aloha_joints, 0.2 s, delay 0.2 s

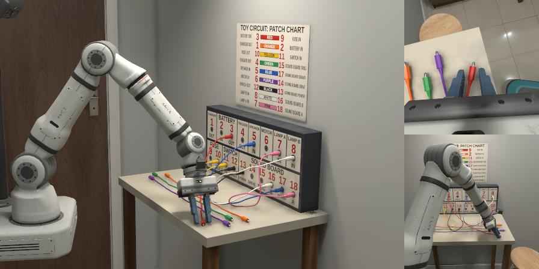R joints 12 27 113 -48 39 106, 554 -209 16, 9 -49 -86, -98 -19 1, 26. Torso joints 359. Base. Camera 327 -1771 592, 14 97 -20, 99 -14 1
[0.204, 0.476, 1.965, -0.846, 0.672, 1.842, 0.24, 0.359, 0.000, 0.000, 0.000]

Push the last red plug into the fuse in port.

[0.205, 0.479, 1.965, -0.847, 0.671, 1.843, 0.00, 0.358, 0.000, 0.000, 0.000]
